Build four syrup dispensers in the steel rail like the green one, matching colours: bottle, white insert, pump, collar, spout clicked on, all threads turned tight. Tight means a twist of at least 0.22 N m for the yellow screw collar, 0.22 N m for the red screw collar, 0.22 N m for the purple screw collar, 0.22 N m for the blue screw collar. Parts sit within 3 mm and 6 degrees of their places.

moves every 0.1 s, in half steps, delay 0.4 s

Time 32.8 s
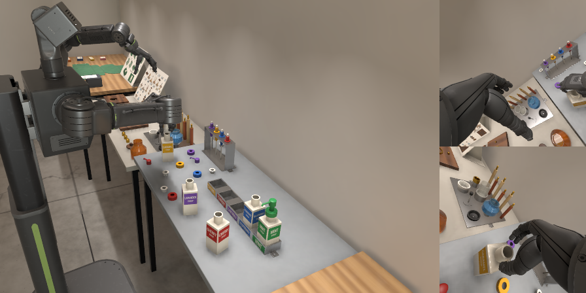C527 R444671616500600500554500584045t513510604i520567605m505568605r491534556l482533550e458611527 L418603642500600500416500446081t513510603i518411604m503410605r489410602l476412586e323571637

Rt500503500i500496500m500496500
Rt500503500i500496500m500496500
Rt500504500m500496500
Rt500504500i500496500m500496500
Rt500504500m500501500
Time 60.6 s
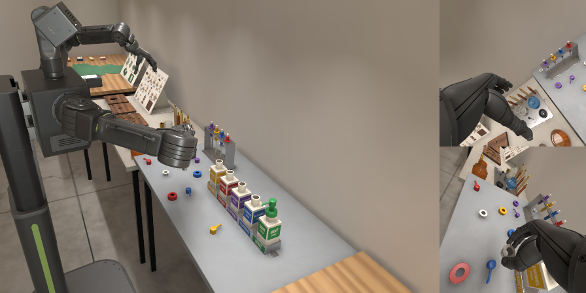C527 R475672549499600491513509599025t513519605i520555606m505557606r491534553l482534548e473606458 L418603642500600500416500446081t513510603i518411604m503410605r489410602l476412586e323571637

R589486505492500500500e508496545
R565502503494500501500
R537510501
hold
hold
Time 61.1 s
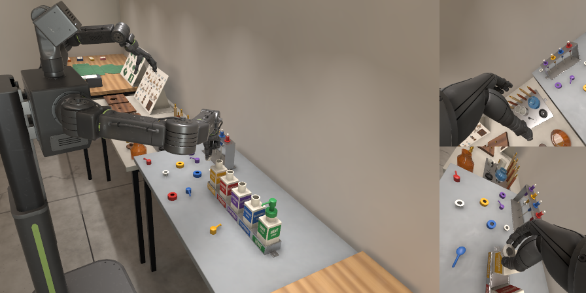C527 R499662551497599483514517598025t513519605i520555606m505557606r491534553l482534548e476601467 L418603642500600500416500446081t513510603i518411604m503410605r489410602l476412586e323571637

hold
hold
R500504500500500498500
R502508500502500499500
R500510500
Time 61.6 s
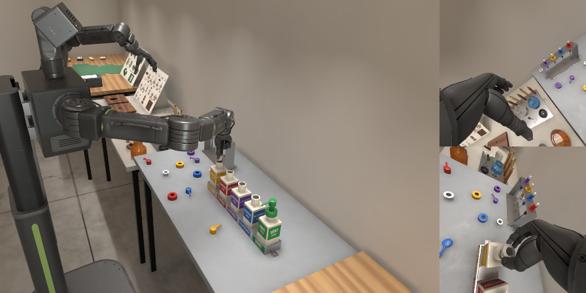C527 R506663551497598481513519597025t513519605i520555606m505557606r491534553l482534548e476602470 L418603642500600500416500446081t513510603i518411604m503410605r489410602l476412586e323572637

R500508500
R498506500
R500502502
R499500504
hold
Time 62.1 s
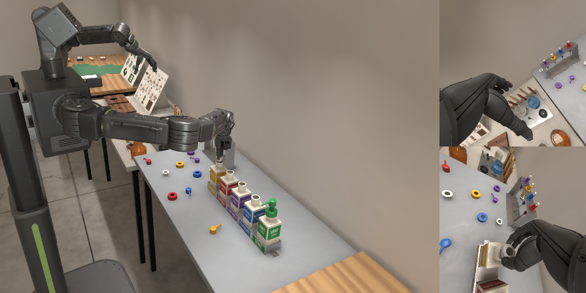C527 R506665552498598482514518597025t513519605i520555606m505557606r491534553l482534548e476603470 L418603642500600500416500446081t513510603i518411604m503410605r489410602l476412586e323572637

R499498504
hold
R499500498509500498500
R497500493519500496500
R496500489526500494500
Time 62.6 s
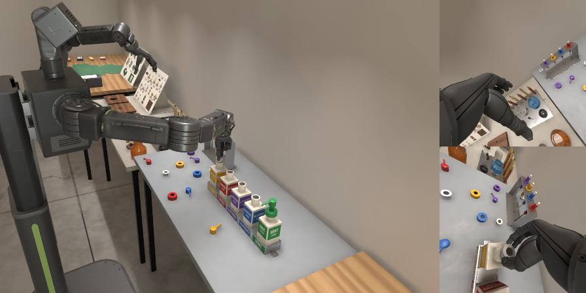C527 R506666552498598482514518597025t513519605i520555606m505556605r491534553l482534548e476603471 L418603642500600500416500446081t513510603i518411604m503410605r489410602l476412586e323572637

R497500487528500494500t500503499i500499499m500499499
R498500489t500501500i500499500m500499500
R497500493511502498500t500499500i500501500m500501500
Rt500499500i500502500m500502500
R498500500t500498500i500503500m500503500
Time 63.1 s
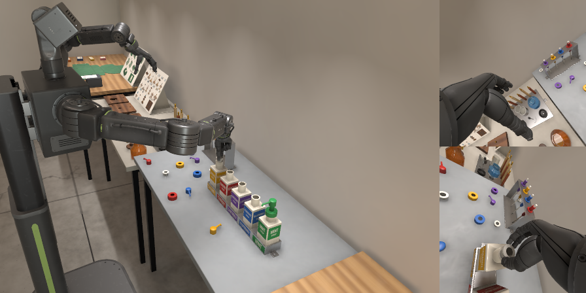C527 R506666552500600492514508599025t513519605i520555606m505556605r491534553l482534548e475605465 L418603642500600500416500446081t513510603i518411604m503410605r489410602l476412586e323572637

Rt500497500i500505500m500505500
R499498498500498500500t500495500i500508500m500506500r500500501l500500501
R499490498t500498500r500500502
R499484498
R498480500l500500501
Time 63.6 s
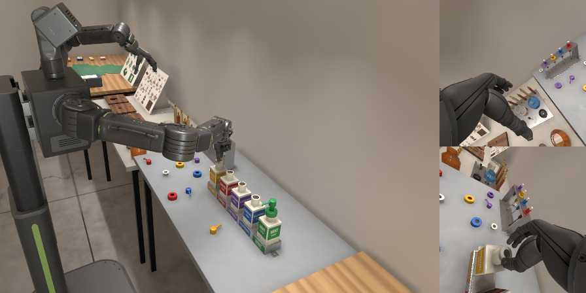C527 R506666552501600499515501599029t512517604i520557606m505559605r491534553l482534548e474606462 L418603642500600500416500446081t513510603i518411604m503410605r489410602l476412586e323572637

R499482498t500505500i500496500m500497500r500499501l501499502
R497488493502502500500t500510500i500490500m500491500
R498494489501502502500t500513500i500487500m500488500
Rt500507500i500493500m500494500
Rt500503499i499498499m500498499r500500499l500500499
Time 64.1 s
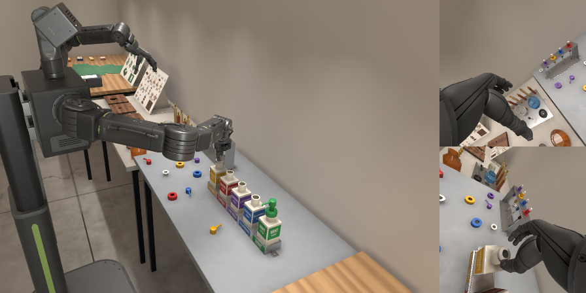C527 R506664552501600499514501599038t512514604i520564606m505564605r491534555l481533549e474605462 L418603642500600500416500446081t513510603i518411604m503410605r489410602l476412586e323572637

Rt501500500i500497500m500497500r500501500l500501500
R499500498500498500500i500499500m500499500
Rt500502500i500498500m500498500r500500499l500500499
Rt500501500i500498500m500498500r500499500l500499500
Rt500501500m500499500
